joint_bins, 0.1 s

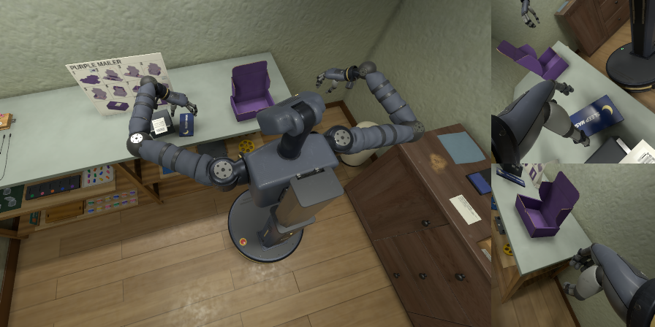R joints 106 102 -92 118 109 -60 -20, 420 -396 973, 14 10 -99, 81 56 17, 37, tips 15 21 124, 21 73 126, 4 73 125, -13 73 121, -28 75 109. L joints 95 55 -96 72 130 -86 -87, 539 315 897, 0 0 -100, 21 98 0, 96, tips 15 11 123, 23 -104 125, 6 -105 125, -10 -40 67, -21 -39 60. Torso joints 582. Base. Camera -246 264 1810, 41 -16 -90, -32 -95 2

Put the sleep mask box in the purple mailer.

128 129 128 128 128 128 128 97 128 128 128 128 128 128 128 128 128 128 128 128 128 128 128 122 128 129 128 126 132 125 248 128 128 128 128 128 128 128 128 128 128 128 128 128 128 128 128 128 128 128
